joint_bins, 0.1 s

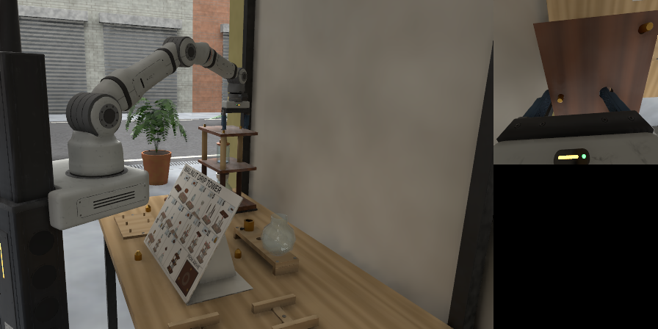R joints -5 57 51 0 73 121, 777 66 1055, 0 0 -100, -90 43 0, 94. Torso joints 599. Base. Camera -591 -984 1293, 79 57 -22, 59 -81 3

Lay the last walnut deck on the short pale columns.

128 128 129 128 126 127 195 128 128 128 128
